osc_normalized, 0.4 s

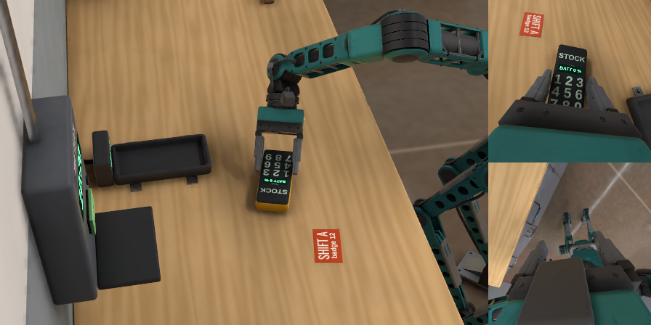R 344 48 272, 0 0 -100, 0 -100 0, 94. L 350 632 43, -36 68 -64, 88 47 0, 67. Camera -307 1656 1238, 42 -58 -70, -82 -58 -1

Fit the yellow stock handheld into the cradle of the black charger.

[0.000, 0.000, 0.000, 0.000, 0.000, 0.000, -1.00, 0.140, 0.053, 0.244, 0.002, 0.009, -0.330, -0.15]
